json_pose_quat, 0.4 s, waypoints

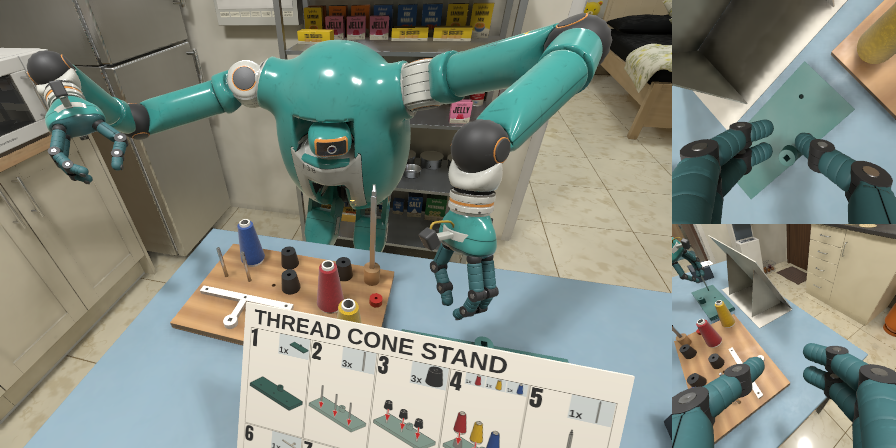R 556 -264 1127, 48 69 -54, 82 -57 0, 34, tips 0 -26 146, 12 25 147, -12 25 147. L 559 359 974, 31 4 -95, -69 -68 -25, 19, tips 0 19 145, 12 -17 147, -12 -18 147. Base. Camera 962 313 1409, -75 -27 -60, -30 95 -4
{"right": {"position": [0.556, -0.264, 1.127], "rotation": [0.223, -0.775, -0.408, -0.427], "gripper": 0.034, "thumb": [0.000, -0.026, 0.146], "index": [0.012, 0.025, 0.147], "middle": [-0.012, 0.025, 0.147]}, "left": {"position": [0.559, 0.359, 0.974], "rotation": [0.080, -0.907, 0.390, -0.139], "gripper": 0.019, "thumb": [0.000, 0.019, 0.145], "index": [0.012, -0.017, 0.147], "middle": [-0.012, -0.018, 0.147]}, "base": [0.000, 0.000, 0.000]}

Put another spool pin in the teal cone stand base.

{"left": {"position": [0.541, 0.211, 0.975], "rotation": [0.065, -0.879, 0.450, -0.143], "thumb": [0.000, 0.018, 0.146]}}
